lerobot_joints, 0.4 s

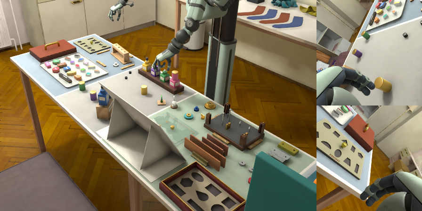R joints 144 50 -24 103 -13 8 -51, 473 -486 116, 9 -2 -100, 99 -8 9, 24, tips 12 21 105, 20 57 106, 5 58 106, -8 34 55. L joints 134 25 -23 105 -28 2 -44, 506 362 132, 0 -1 -100, -96 27 0, 45, tips 13 -11 104, 20 -68 105, 6 -68 105, -9 -34 55. Torso joints 743. Base. Camera 1173 1754 942, -35 -75 -56, -91 42 0
{"right_j1.pos": 144.5, "right_j2.pos": 50.1, "right_j3.pos": -24.3, "right_j4.pos": 102.9, "right_j5.pos": -12.6, "right_j6.pos": 7.8, "right_j7.pos": -51.0, "right_grip.pos": 30, "right_thumb_x.pos": 12.4, "right_thumb_y.pos": 20.9, "right_thumb_z.pos": 105.0, "right_index_x.pos": 20.1, "right_index_y.pos": 57.3, "right_index_z.pos": 105.8, "right_middle_x.pos": 5.0, "right_middle_y.pos": 58.1, "right_middle_z.pos": 105.7, "right_ring_x.pos": -8.4, "right_ring_y.pos": 34.0, "right_ring_z.pos": 55.2, "left_j1.pos": 134.0, "left_j2.pos": 25.3, "left_j3.pos": -23.0, "left_j4.pos": 104.7, "left_j5.pos": -27.9, "left_j6.pos": 1.6, "left_j7.pos": -43.7, "left_grip.pos": 56, "left_thumb_x.pos": 12.9, "left_thumb_y.pos": -10.6, "left_thumb_z.pos": 104.2, "left_index_x.pos": 19.5, "left_index_y.pos": -68.4, "left_index_z.pos": 105.0, "left_middle_x.pos": 5.6, "left_middle_y.pos": -68.5, "left_middle_z.pos": 105.1, "left_ring_x.pos": -8.6, "left_ring_y.pos": -34.0, "left_ring_z.pos": 55.4, "t1.pos": 743.2, "forward.pos": 0.0, "left.pos": 0.0, "turn_left.pos": 0.0}

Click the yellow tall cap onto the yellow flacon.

{"right_j1.pos": 144.7, "right_j2.pos": 50.1, "right_j3.pos": -24.5, "right_j4.pos": 103.1, "right_j5.pos": -12.7, "right_j6.pos": 7.9, "right_j7.pos": -51.1, "right_grip.pos": 31, "right_thumb_x.pos": 12.5, "right_thumb_y.pos": 20.7, "right_thumb_z.pos": 105.0, "right_index_x.pos": 20.1, "right_index_y.pos": 57.2, "right_index_z.pos": 105.8, "right_middle_x.pos": 4.9, "right_middle_y.pos": 58.5, "right_middle_z.pos": 105.7, "right_ring_x.pos": -8.4, "right_ring_y.pos": 33.8, "right_ring_z.pos": 54.9, "left_j1.pos": 117.6, "left_j2.pos": 23.6, "left_j3.pos": -12.8, "left_j4.pos": 84.2, "left_j5.pos": -25.2, "left_j6.pos": -2.0, "left_j7.pos": -36.9, "left_grip.pos": 57, "left_thumb_x.pos": 13.0, "left_thumb_y.pos": -10.3, "left_thumb_z.pos": 104.2, "left_index_x.pos": 19.5, "left_index_y.pos": -68.6, "left_index_z.pos": 105.0, "left_middle_x.pos": 5.5, "left_middle_y.pos": -68.7, "left_middle_z.pos": 105.2, "left_ring_x.pos": -8.6, "left_ring_y.pos": -34.0, "left_ring_z.pos": 55.5, "t1.pos": 743.2, "forward.pos": 0.0, "left.pos": 0.1, "turn_left.pos": 0.0}
